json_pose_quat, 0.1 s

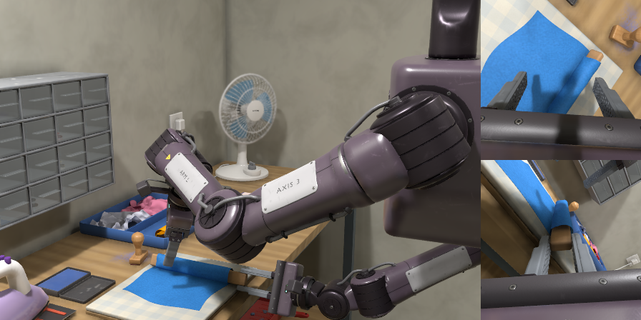R 448 -89 854, 100 -5 0, -2 -47 88, 27. L 608 -40 927, 37 -12 -92, 46 -84 30, 86. Base. Camera 3 944 1405, 39 -89 -24, -92 -40 -1
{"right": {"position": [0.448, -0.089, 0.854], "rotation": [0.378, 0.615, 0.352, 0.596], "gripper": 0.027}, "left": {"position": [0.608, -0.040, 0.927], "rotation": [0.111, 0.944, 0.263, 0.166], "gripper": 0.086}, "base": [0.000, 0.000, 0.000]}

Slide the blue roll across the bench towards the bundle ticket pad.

{"right": {"position": [0.449, -0.086, 0.854], "rotation": [0.425, 0.586, 0.400, 0.563], "gripper": 0.021}, "left": {"position": [0.610, -0.037, 0.931], "rotation": [0.085, 0.960, 0.197, 0.179]}}
